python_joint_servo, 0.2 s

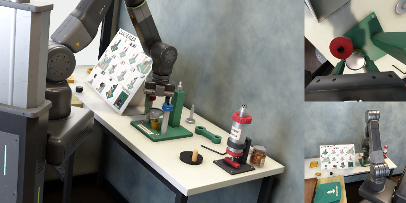R joints 44 40 107 0 33 121, 301 -322 82, 0 0 -100, 27 -96 0, 59. Torso joints 494. Base. Camera -1194 -546 642, 93 15 -33, 21 -97 14
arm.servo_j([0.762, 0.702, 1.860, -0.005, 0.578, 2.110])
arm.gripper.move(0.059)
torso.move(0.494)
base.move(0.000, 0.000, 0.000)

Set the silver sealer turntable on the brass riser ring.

arm.servo_j([0.763, 0.725, 1.835, -0.005, 0.579, 2.111])
arm.gripper.move(0.049)
